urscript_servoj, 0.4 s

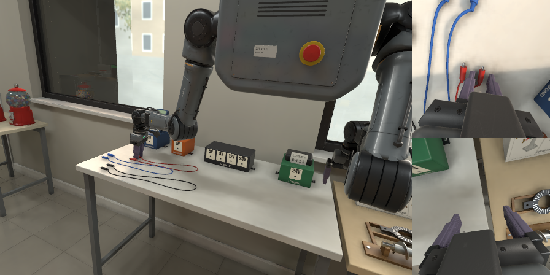R joints -39 -7 9 137 -32 -85 22, 246 -236 915, 21 0 -98, 0 -100 0, 94. L joints 5 11 58 77 24 -85 19, 240 675 816, -1 9 -100, 98 20 0, 28. Torso joints 542. Base. Camera -631 -61 1284, 88 37 -30, 40 -91 7
servoj([-0.6853, -0.1163, 0.1500, 2.3980, -0.5617, -1.4852, 0.3760]) # right
rq_move(0) # right
servoj([0.0943, 0.1930, 1.0168, 1.3407, 0.4127, -1.4788, 0.3299]) # left
rq_move(179) # left
set_torso([0.542])
set_base([0.000, 0.000, 0.0000])

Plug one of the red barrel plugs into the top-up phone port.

rq_move(254) # left
set_base([0.000, 0.000, 0.0001])
